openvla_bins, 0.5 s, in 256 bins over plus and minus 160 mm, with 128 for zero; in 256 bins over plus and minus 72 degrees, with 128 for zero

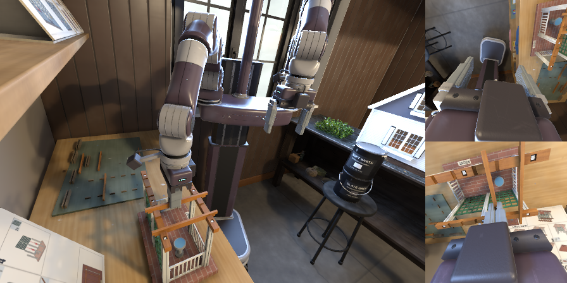R -99 155 494, -11 88 46, 46 46 -76, 5. L 215 -38 571, -11 88 46, -98 -3 -17, 94. Base. Camera 1448, 11 -88 -46

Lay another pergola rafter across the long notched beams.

128 133 132 128 128 128 55 128 128 128 128 128 128 255 128 128 128
